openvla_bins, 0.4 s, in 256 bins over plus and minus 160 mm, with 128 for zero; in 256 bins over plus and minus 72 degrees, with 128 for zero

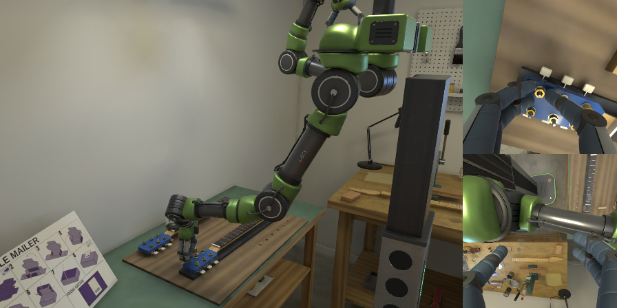R 436 -464 1389, 11 98 14, -83 2 56, 90, tips 0 -54 146, 12 53 147, -12 53 147. L -160 386 1367, 0 97 25, 34 -24 91, 12, tips 0 15 146, 12 -14 146, -12 -14 147. Base. Camera 1672, 1 -96 -27

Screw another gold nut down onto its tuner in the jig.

128 128 128 128 128 128 182 128 128 128 128 128 128 128 128 128 128 131 129 129 48 106 24 128 128 128 128 128 128 128 128 128 128 128 128
